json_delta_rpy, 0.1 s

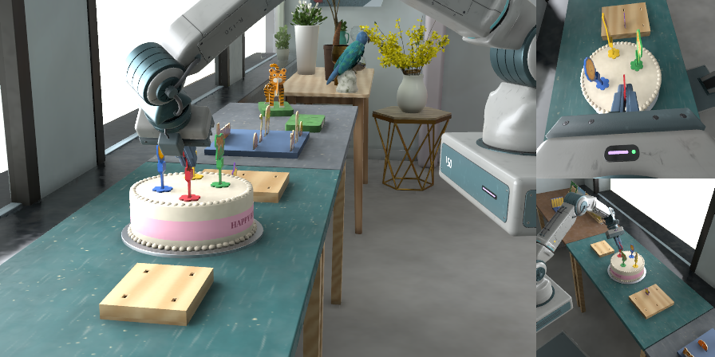R 643 10 156, -17 -69 -71, -97 24 0, 2. Camera 596 1168 429, -7 -96 -26, -100 7 0

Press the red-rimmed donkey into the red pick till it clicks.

{"arm": {"position": {"x": 0.0, "y": 0.3, "z": 0.5}, "grip": 0.00}}
